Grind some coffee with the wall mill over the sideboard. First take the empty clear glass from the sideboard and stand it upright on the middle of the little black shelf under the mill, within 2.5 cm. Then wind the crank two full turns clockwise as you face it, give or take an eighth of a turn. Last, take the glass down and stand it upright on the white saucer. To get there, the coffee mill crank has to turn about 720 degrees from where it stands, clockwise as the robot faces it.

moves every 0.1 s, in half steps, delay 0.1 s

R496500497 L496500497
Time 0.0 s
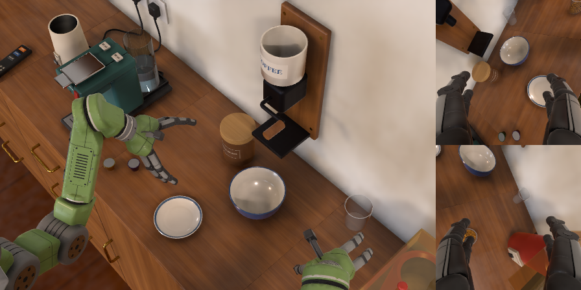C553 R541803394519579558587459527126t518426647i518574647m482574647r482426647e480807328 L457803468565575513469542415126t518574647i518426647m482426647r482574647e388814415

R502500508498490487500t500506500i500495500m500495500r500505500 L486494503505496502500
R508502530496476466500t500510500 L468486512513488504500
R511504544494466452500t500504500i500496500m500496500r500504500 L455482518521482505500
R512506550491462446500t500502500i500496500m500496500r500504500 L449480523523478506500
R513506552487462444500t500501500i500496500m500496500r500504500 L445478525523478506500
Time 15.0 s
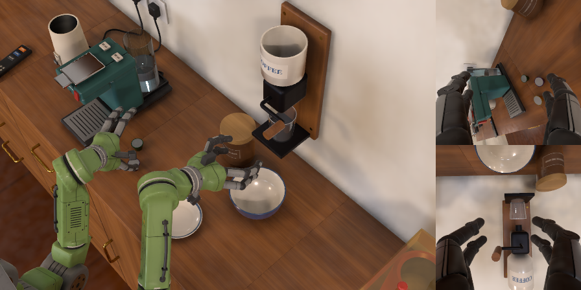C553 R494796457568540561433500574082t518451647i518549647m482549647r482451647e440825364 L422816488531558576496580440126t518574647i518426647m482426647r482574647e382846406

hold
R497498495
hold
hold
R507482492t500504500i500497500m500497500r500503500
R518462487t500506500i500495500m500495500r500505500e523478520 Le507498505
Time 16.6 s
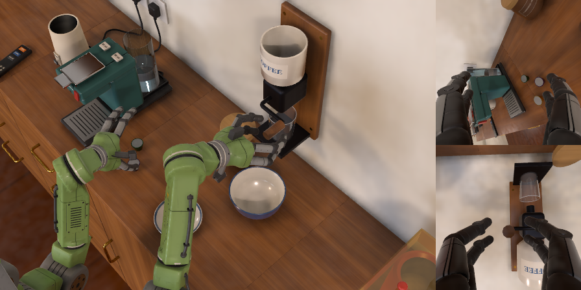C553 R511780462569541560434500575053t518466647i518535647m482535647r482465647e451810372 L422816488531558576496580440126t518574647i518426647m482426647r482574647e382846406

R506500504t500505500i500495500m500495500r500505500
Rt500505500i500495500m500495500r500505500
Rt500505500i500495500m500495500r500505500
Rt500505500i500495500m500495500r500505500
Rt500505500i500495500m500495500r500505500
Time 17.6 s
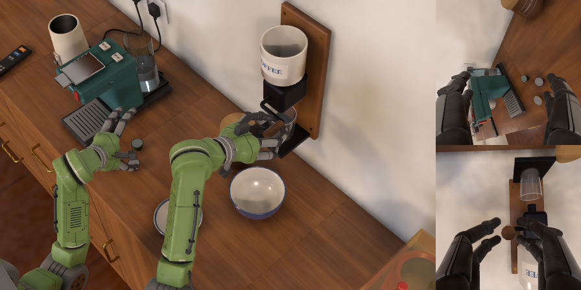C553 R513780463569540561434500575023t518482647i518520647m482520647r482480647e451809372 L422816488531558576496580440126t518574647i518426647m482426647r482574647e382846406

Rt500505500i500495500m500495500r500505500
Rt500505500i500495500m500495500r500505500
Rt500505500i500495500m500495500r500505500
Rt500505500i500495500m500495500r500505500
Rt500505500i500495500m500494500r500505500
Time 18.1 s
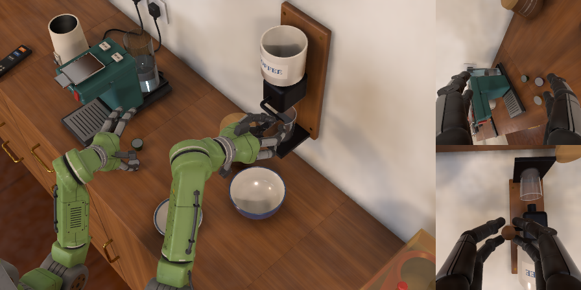C553 R513780463569540561434500575006t518490647i518512647m482512647r482487647e451809372 L422816488531558576496580440126t518574647i518426647m482426647r482574647e382846406

Rt500505500i500495500m500494500r500505500
Rt500504500i500495500m500494500r500506500
Rt500500499i500495500m500495500r500506500
R499500494t500507496i500490495m500489494r500510495
Rt500515492i500480489m500479488r500519489
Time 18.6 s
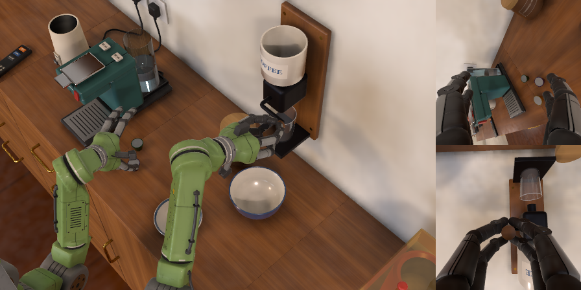C553 R513780463569540561434500575000t518493647i518507647m482508648r482493647e451809372 L422816488531558576496580440126t518574647i518426647m482426647r482574647e382846406

Rt500518490i500477485m500475484r500523485
Rt500518490i500476485m500475485r500523486
Rt500518490i500476485m500474485r500523486
Rt499519489i500474484m500473483r500524485
R496506493
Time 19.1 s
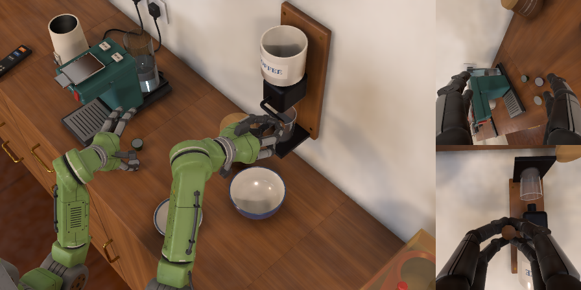C553 R513780464569540561434500575000t519495646i518506646m482506646r482496645e451809372 L422816488531558576496580440126t518574647i518426647m482426647r482574647e382846406

R496518493
R492536497
R487550504
R478560513
R468562525m500474485
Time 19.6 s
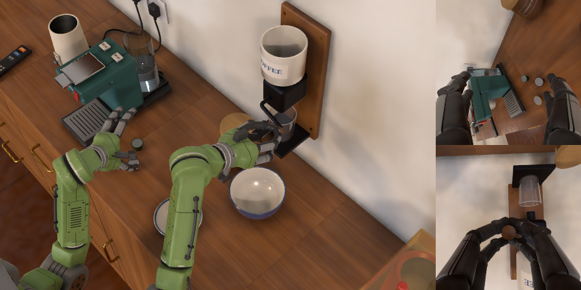C553 R511789465569539561434499575000t519496646i518506646m482504645r482494645e449815370 L422816488531558576496580441126t518574647i518426647m482426647r482574647e382846406

R458554537
R450544547m500476486
R444524553r500527484
R442506554
R442488554
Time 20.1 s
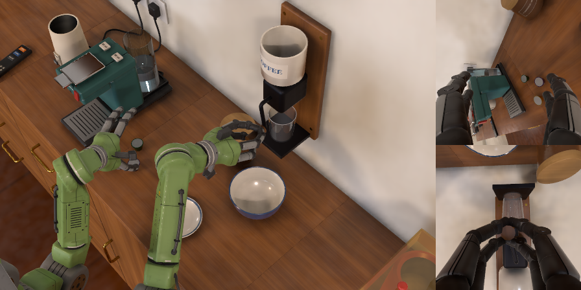C553 R500799478569540560435500576000t519496645i518506646m482501643r482491646e442813373 L422816488531558576496580441126t518574647i518426647m482426647r482574647e382846406

R443470551
R448452544
R456438533
R466426521
R478418509
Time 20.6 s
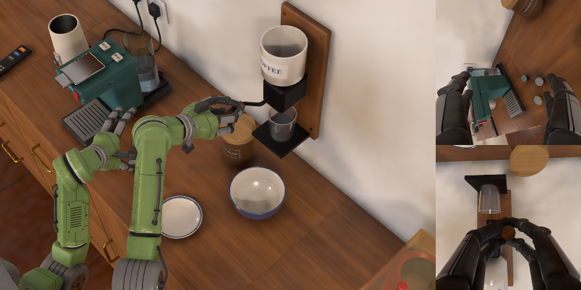C553 R489788490569540560434500575000t519496645i518506646m482501644r482492646e437795380 L422816488531558576496580440126t518574647i518426647m482426647r482574647e382846406

R489414496
R503416483 L497498495
R514422470
R524428459
R535442449
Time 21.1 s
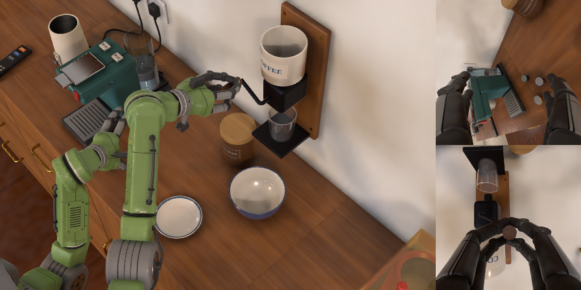C553 R491768488569540561434500575000t519496645i518506646m482501644r482492646e438783382 L422816488531558576496580440126t518574647i518426647m482426647r482574647e382846406

R543454443497500499500
R547472438
R550488435
R551506436
R549524437
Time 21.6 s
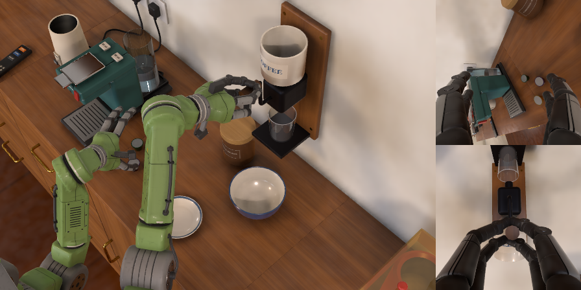C553 R503762474568540561434500575000t518498645i518508646m482501644r482492646e446789379 L422816488531558576496580440126t518574647i518426647m482426647r482574647e382846406

R544544445
R538562454
R528576466
R514588479r500529483 L499500498
R501594497
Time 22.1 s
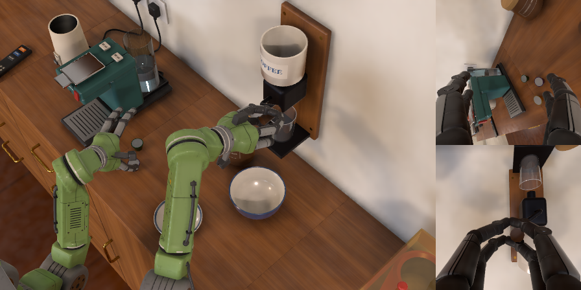C553 R514777462569540560434500575000t518497645i518507646m482499643r482490647e452805372 L422815487531557576496580441126t518574647i518426647m482426647r482574647e382846406

R489594510 L498502501
R478588522498500501500t500511494i500481490m500489494r500522489
R467580532t500510495i500482491m500490495r500520490
R458566541t500517490i500473484m500481488r500531482
R450554547r500531482 L498500496
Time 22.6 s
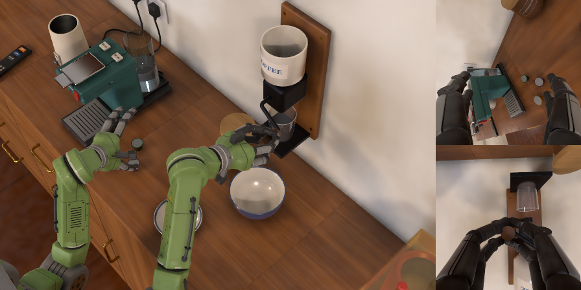C553 R509794468569540560435500576000t519496646i518506646m482498642r482490647e447815370 L422816488531558576496580441126t518574647i518426647m482426647r482574647e382846406

R445536555
R440516559
R437494558
R439474553
R446456545
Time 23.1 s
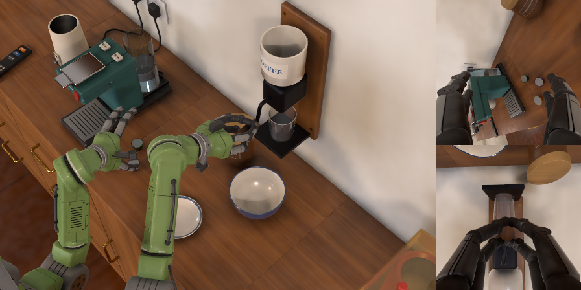C553 R496797483569541560435501576000t520496646i518506646m482499642r482490647e440807376 L422816488531558576496580440126t518574647i518426647m482426647r482574647e382846406

R453442535
R462430523 L497498495
R474424511 L497498495
R488422499
R500422487
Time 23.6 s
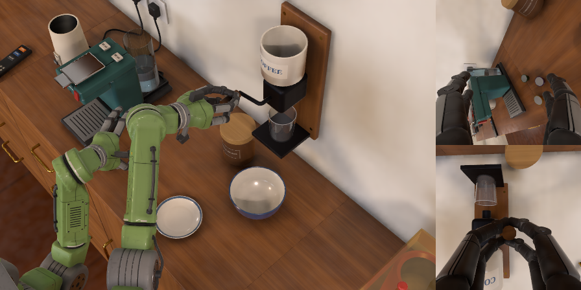C553 R488780491569540560434500575000t519496645i518506646m482499642r482490647e436787381 L422816488531558576496580440126t518574647i518426647m482426647r482574647e382846406

R512424474t499516492i500477487m500484491r500527485
R521430462t499513493i500480489m500487493r500524488
R530440453t499515492i500477487m500485491r500527486
R539452445t500517490i500474485m500482489r500529483e538496499 Le507498505
R546468439t500518490i500473484m500480488r500530482
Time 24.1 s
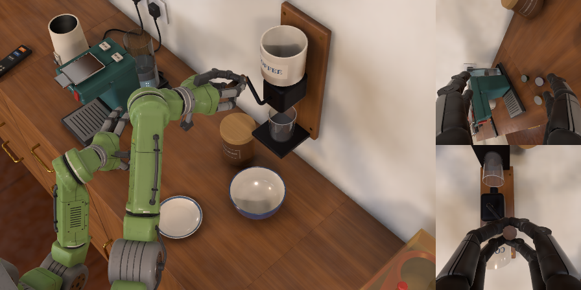C553 R495764483569541560434500575000t519497645i518507646m482500643r482491647e440783381 L422816488531558576496580440126t518574647i518426647m482426647r482574647e382846406

R549482437
R549500437 L499498494
R549518437
R546536441r500530482
R540554451
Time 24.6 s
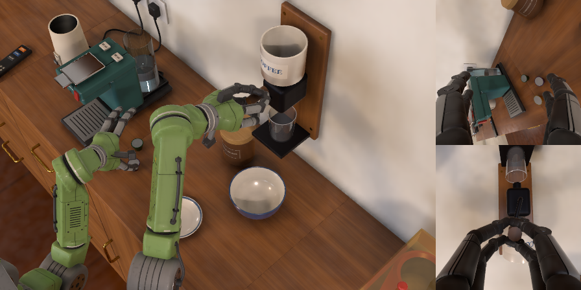C553 R508764469569540561434500575000t519497645i518507646m482500643r482491647e449795377 L422816488531558576496580440126t518574647i518426647m482426647r482574647e382846406

R532568462
R519574475 L499500498
R506572490
R500560500
R496542502t500511494i500481490m500490494r500523488 L497502499
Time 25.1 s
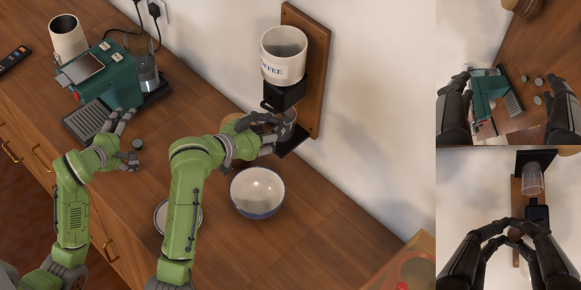C553 R514778462569540560434500575000t519497645i518507646m482498642r482490647e452808372 L422816488531558576496580441126t518574647i518426647m482426647r482574647e382846406

Rt500504497i500491495m500499499r500512494
Rt500500499i500498499m500505502r500505498
R495506498t500500499m500505502
L498498496
R490506494t500496501i500503500m500509503r500500499
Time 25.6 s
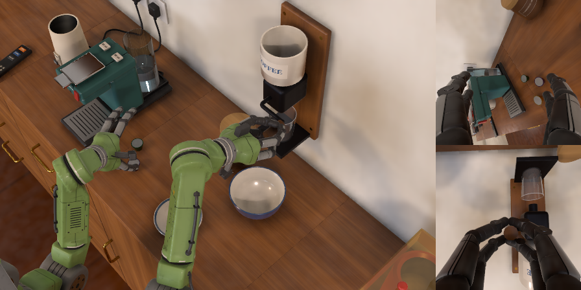C553 R513780463569540560434500575000t519494646i518508646m482502643r482490647e451809371 L422816488531558576496580441126t518574647i518426647m482426647r482574647e382846406

R479504486t500474505i500524504m500531507r500478503
R465502471t500452503i500548502m500554505r500453502 L498500496
R451502455500498500500t500451499i500551499m500555500r500449499
R445516454500494500500t499466496m500536496
R446542460498490501500t499485497
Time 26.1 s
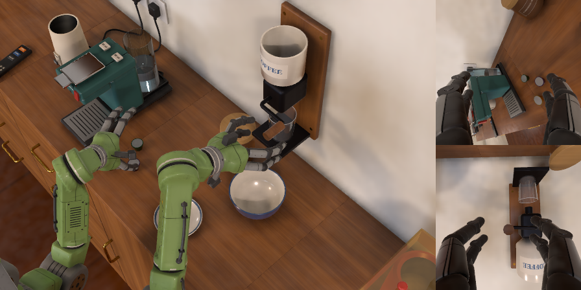C553 R504782455568540562432500574102t519441648i518559648m482559648r482441648e447816368 L422816488531558576496580440126t518574647i518426647m482426647r482574647e382846406

R458570479498486501500i500505499m500505499r500495499
R476588501498486501500
R496596522498486501500r500500499
R511590539500484500500t500501500
R521574550502484499500i500499499m500499500r500501499
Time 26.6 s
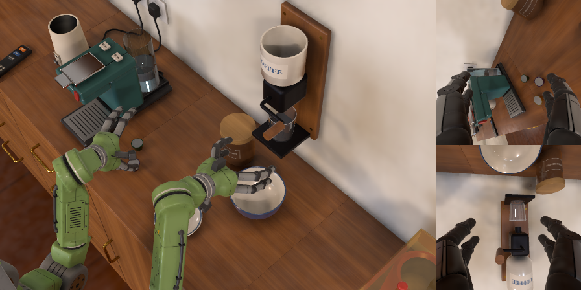C553 R499805460558541571422501563111t518436647i518564647m482564647r482436646e445830360 L422816488531558576496580440126t518574647i518426647m482426647r482574647e382846406

R530552556502486499500
R535528556500488500500
R534514550501492502500
R530506541503494501500
R523502533502496499500
